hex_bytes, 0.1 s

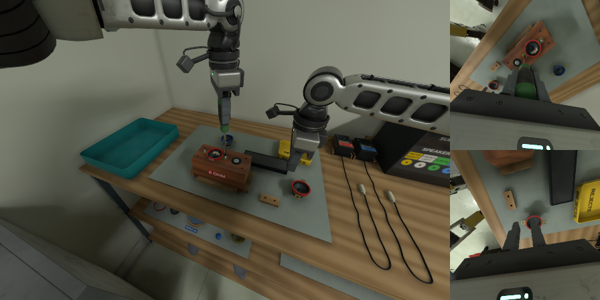R 189 300 299, 1 100 0, 36 -1 93, 22. L -3 192 373, 1 100 1, -22 -1 98, 29. Base. Head 0 40. Camera 1295, 0 64 77, 100 0 0

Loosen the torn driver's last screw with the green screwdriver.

800800800800800800CBB7FF7FC7C07F5801864FFF800800800800800
